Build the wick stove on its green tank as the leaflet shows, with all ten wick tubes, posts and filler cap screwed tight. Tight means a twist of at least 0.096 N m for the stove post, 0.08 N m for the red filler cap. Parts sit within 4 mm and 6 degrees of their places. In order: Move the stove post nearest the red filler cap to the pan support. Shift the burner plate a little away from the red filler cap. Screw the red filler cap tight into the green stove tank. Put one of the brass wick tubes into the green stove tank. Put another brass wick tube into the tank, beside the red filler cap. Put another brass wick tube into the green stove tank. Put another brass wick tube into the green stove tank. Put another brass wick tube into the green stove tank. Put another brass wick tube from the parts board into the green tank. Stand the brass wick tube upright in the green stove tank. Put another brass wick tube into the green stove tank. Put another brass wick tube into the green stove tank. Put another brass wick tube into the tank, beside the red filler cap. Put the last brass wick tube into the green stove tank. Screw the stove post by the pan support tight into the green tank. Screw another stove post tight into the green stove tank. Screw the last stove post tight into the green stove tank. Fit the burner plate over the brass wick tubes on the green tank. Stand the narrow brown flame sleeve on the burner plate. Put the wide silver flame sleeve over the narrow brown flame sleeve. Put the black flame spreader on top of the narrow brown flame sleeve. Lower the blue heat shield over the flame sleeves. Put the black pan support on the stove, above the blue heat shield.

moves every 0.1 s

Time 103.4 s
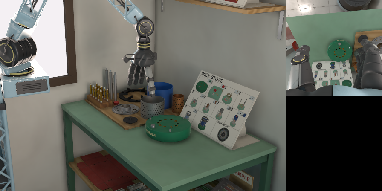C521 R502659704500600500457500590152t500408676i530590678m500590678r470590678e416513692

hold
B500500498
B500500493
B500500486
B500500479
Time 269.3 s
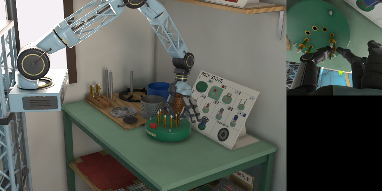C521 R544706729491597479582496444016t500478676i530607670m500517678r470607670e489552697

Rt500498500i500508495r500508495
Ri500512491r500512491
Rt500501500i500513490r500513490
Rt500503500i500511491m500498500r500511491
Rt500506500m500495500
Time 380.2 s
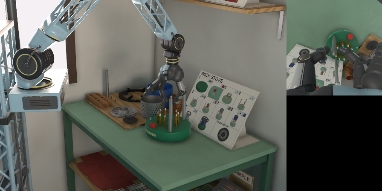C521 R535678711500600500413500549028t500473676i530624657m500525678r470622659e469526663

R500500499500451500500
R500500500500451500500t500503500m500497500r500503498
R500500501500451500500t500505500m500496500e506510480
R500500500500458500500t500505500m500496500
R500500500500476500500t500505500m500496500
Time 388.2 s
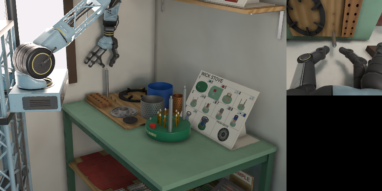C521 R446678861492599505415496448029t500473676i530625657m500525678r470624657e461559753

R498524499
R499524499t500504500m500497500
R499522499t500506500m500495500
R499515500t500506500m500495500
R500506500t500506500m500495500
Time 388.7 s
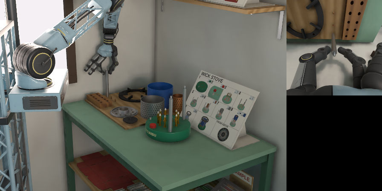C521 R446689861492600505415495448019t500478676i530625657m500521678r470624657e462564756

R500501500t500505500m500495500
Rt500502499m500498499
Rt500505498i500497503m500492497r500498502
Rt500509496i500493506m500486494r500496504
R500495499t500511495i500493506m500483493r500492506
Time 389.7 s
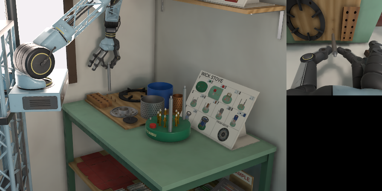C521 R450678855492600506414496450012t500482675i530610668m500518677r470610667e463555748

R526487454499504501500i500492505r500493504
R527490452499504501500i500492505r500493504
R527491452499504500500i500493504r500494504
R527491452499504500500
R527491453499504501500r500494503
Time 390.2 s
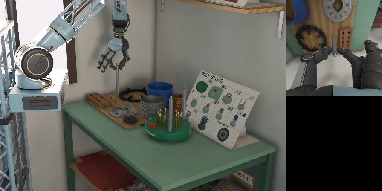C521 R466671827493600506410496457012t500482675i530599675m500518677r470600674e468542727

R527491453500504501500i500498500r500494503
R527491452500505500500
R527491452499505500500i500498501
R527491453499504500500i500498501
R527491453499504500500
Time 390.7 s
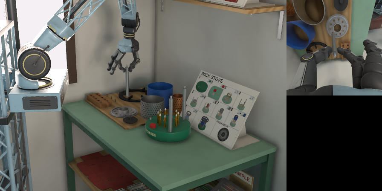C521 R481667802493599507406496465012t500482675i530596676m500518677r470595676e470532705

R527491452499504501500
R527491452499505501500
R527492453499505500500
R527491453500504500500
R527491453500504500500
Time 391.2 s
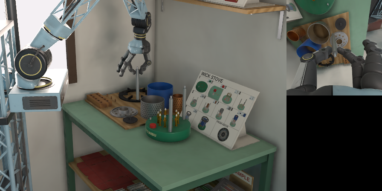C521 R496662776493599508404496473012t500482675i530595676m500518677r470595676e468525685

R528493452499504500500
R526496454499504500500
R524500457499504500500
R521506462499504500500
R517515470500503500500
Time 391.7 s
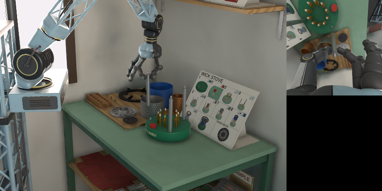C521 R509662753494600508402496480012t500482675i530595676m500518677r470595676e466523669

R512520480500502500500
R506521490
R501517497
R500513500
R500508500
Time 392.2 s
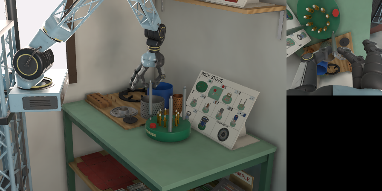C521 R511672749494599508402496481012t500482675i530595676m500518677r470595676e471527668

R500505500
R500503500
hold
hold
hold
R499500497
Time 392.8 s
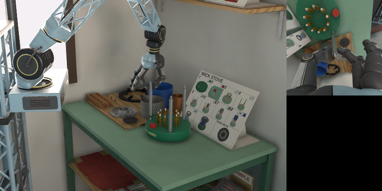C521 R511673749494600508402496481012t500482675i530595676m500518677r470595676e472528668

R499501494
R500501494
R500502496
R500503498
R500503499
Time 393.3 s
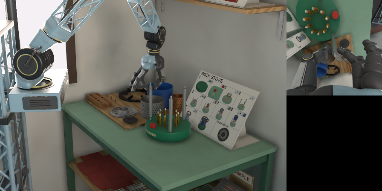C521 R511674747494600508402496481012t500482675i530595676m500518677r470595676e472528667

R500503500
R499503500
R500504500
R500505500
hold
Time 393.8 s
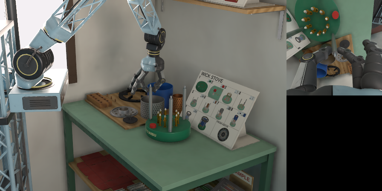C521 R511677747494600508402496481012t500482675i530595676m500518677r470595676e473529668

hold
hold
hold
R500502501495500497500
R500503502492504494500
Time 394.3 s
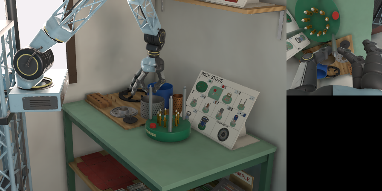C521 R512677747496600506402497482012t500481675i530595676m500517677r470595676e473529670

R499501503493521496500t500510497m500486495
R499501501497539499500
R500501501499548500500t500510496m500487495
R499501501500551500500
R499501501500551500500m500487496
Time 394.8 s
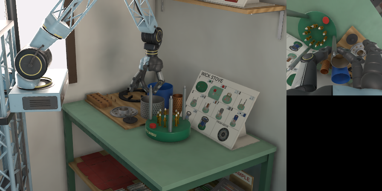C521 R512678747500600500412500548012t500481676i530595676m500517677r470595676e465523684

R499501501500551500500
R499501501500552500500
R499501501500552500500
R499501501499551500500
R499501501499551500500
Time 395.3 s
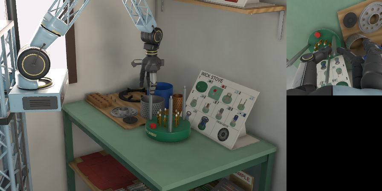C521 R512678747500600500489500599012t500480676i530595676m500516677r470595676e458520695

R499501501500551500500
R499501501500552500500
R499501501500552501500
R499501501500551500500
R499501501500551500500
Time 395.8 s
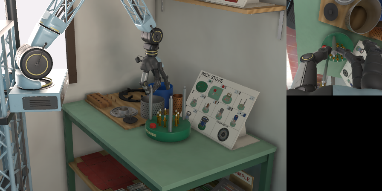C521 R512678747500600500575500566012t500481676i530595676m500516677r470595676e452518705

R499501501500551500500
R499501502500551500500
R499501501500552500500
R499501501500552500500
R499501502500551500500
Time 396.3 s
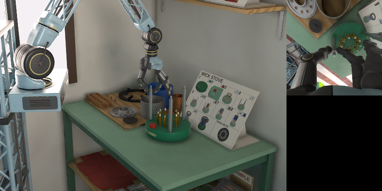C521 R511678747500600500597500475012t500481676i530595676m500517677r470595676e446518716

R499501502500551500500
R500501501500551500500
R500501501500551500500
R500501501500552500500
R500501501500552500500t500508497m500488496
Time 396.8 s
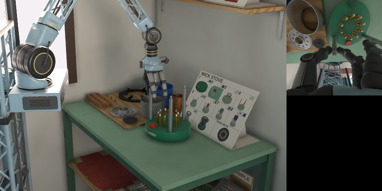C521 R511678747500600500535500406012t500481675i530595676m500517677r470595676e439520726

R500501501500551500500t500504499m500495499
R500501501500551500500t500499500m500499500
R500501501500538500500m500501500
R500501501500517500500t500499500
R500500500500491500500t500499500
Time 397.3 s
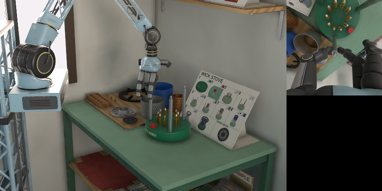C521 R511678748500600500464500407016t500480676i530595676m500520678r470595676e435523735

R500500500500466500500t500498500m500501500
R500500500500452500500t500494500i500505497m500505500r500505497
R500500499501449500500t500494500i500516491m500506500r500516491
R500500499501449500500t500495500i500517491r500520488
R500499499500449500500t500497500i500516490m500501500r500519488
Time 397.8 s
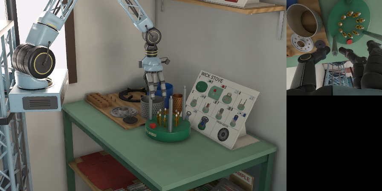C521 R511678748500600500544500410027t500475676i530608669m500525678r470608669e440520725

R500499500500449500500i500514490r500515490
R500500500500449500500i500511491
R500500500501449500500i500508494r500505496
R500500500501450500500r500502498
R500499499500450500500i500502498
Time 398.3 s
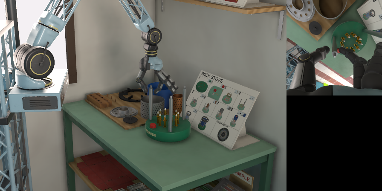C521 R511678748500600500597500476029t500473676i530623658m500525678r470623658e447518714

R500499500500449500500r500501499
R500500500500449500500r500501499
R500500499500450500500
R500500499500450501500
R500500500500450501500
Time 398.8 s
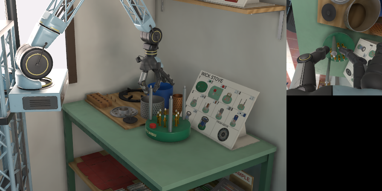C521 R511678748500600500568500573029t500473676i530624657m500525678r470624657e453518704

R500500500500449500500
R500500500500449500500
R500500499500450500500e511503483
R501500499500450500500
R500500500500449500500
